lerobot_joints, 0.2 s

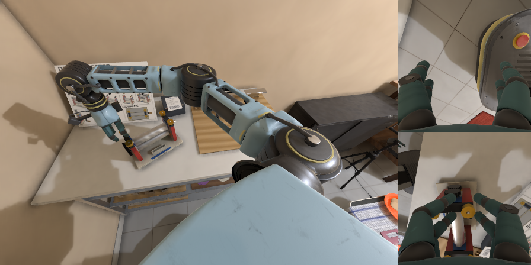R joints 89 15 -84 68 -93 95 -118, 548 -51 954, 0 0 -100, 99 -15 0, 28, tips 19 -22 131, 19 22 131, -19 26 132, -19 -23 131. L joints -13 22 -45 43 -163 19 -57, 93 291 372, 0 0 -100, 0 -100 0, 112, tips 19 66 131, 19 -66 131, -19 -66 131, -19 66 131. Torso joints 661. Base. Head -44 52. Camera 107 -48 1355, 44 -44 -78, -70 -72 0
{"right_j1.pos": 89.4, "right_j2.pos": 15.1, "right_j3.pos": -84.0, "right_j4.pos": 68.4, "right_j5.pos": -92.7, "right_j6.pos": 95.0, "right_j7.pos": -118.1, "right_grip.pos": 25, "right_thumb_x.pos": 18.6, "right_thumb_y.pos": -21.9, "right_thumb_z.pos": 131.2, "right_index_x.pos": 18.6, "right_index_y.pos": 22.2, "right_index_z.pos": 131.3, "right_middle_x.pos": -18.6, "right_middle_y.pos": 25.5, "right_middle_z.pos": 131.8, "right_ring_x.pos": -18.6, "right_ring_y.pos": -22.9, "right_ring_z.pos": 131.0, "left_j1.pos": -13.5, "left_j2.pos": 22.0, "left_j3.pos": -45.1, "left_j4.pos": 42.7, "left_j5.pos": -163.2, "left_j6.pos": 18.5, "left_j7.pos": -57.2, "left_grip.pos": 100, "left_thumb_x.pos": 18.6, "left_thumb_y.pos": 66.1, "left_thumb_z.pos": 131.0, "left_index_x.pos": 18.6, "left_index_y.pos": -66.1, "left_index_z.pos": 131.0, "left_middle_x.pos": -18.6, "left_middle_y.pos": -66.1, "left_middle_z.pos": 131.0, "left_ring_x.pos": -18.6, "left_ring_y.pos": 66.1, "left_ring_z.pos": 131.0, "t1.pos": 661.2, "forward.pos": 0.0, "left.pos": 0.0, "turn_left.pos": 0.0, "pan.pos": -44.3, "tilt.pos": 51.5}

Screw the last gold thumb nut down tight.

{"right_j1.pos": 88.9, "right_j2.pos": 23.5, "right_j3.pos": -83.7, "right_j4.pos": 74.7, "right_j5.pos": -92.2, "right_j6.pos": 95.5, "right_j7.pos": -120.1, "right_grip.pos": 28, "right_thumb_x.pos": 18.6, "right_thumb_y.pos": -24.1, "right_thumb_z.pos": 131.2, "right_index_x.pos": 18.6, "right_index_y.pos": 24.3, "right_index_z.pos": 131.3, "right_middle_x.pos": -18.6, "right_middle_y.pos": 24.5, "right_middle_z.pos": 131.3, "right_ring_x.pos": -18.6, "right_ring_y.pos": -23.3, "right_ring_z.pos": 131.0, "left_j1.pos": -13.1, "left_j2.pos": 22.0, "left_j3.pos": -45.6, "left_j4.pos": 42.1, "left_j5.pos": -162.2, "left_j6.pos": 18.0, "left_j7.pos": -57.8, "left_grip.pos": 100, "left_thumb_x.pos": 18.6, "left_thumb_y.pos": 66.1, "left_thumb_z.pos": 131.0, "left_index_x.pos": 18.6, "left_index_y.pos": -66.1, "left_index_z.pos": 131.0, "left_middle_x.pos": -18.6, "left_middle_y.pos": -66.1, "left_middle_z.pos": 131.0, "left_ring_x.pos": -18.6, "left_ring_y.pos": 66.1, "left_ring_z.pos": 131.0, "t1.pos": 661.2, "forward.pos": -0.1, "left.pos": -0.2, "turn_left.pos": 0.0, "pan.pos": -44.3, "tilt.pos": 51.5}
